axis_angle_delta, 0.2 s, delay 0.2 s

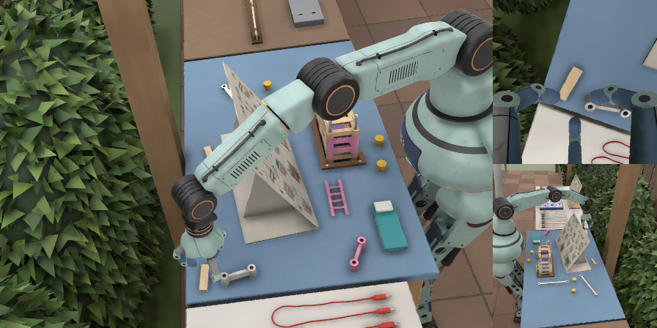R 635 274 57, 4 -3 -100, -99 13 -5, 44, tips 0 -30 133, 26 15 133, -26 15 132. Base. Camera 497 1050 1164, 1 -70 -71, -99 8 -10

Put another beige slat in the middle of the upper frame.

position: 0.3 0.0 -1.4; rotation: 0.15 -0.11 0.98 2.6; thumb: 0.0 0.0 0.1; index: 0.0 0.1 0.0; middle: 0.0 0.0 0.0
base: 0.0 0.0 0.0
